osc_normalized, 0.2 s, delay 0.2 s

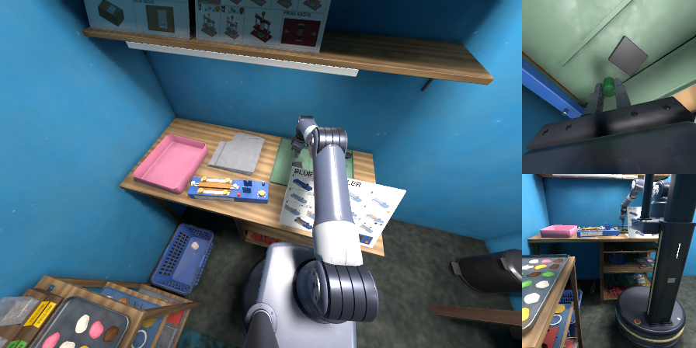R 701 126 834, 1 0 -100, -93 37 -1, 22. Base. Head 14 56. Camera 11 171 1605, 54 14 -83, 24 -97 0

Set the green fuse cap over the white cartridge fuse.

[-0.224, 0.180, 0.081, -0.006, -0.004, 0.589, 1.00, 0.000, 0.000, 0.000, 0.000, 0.000]
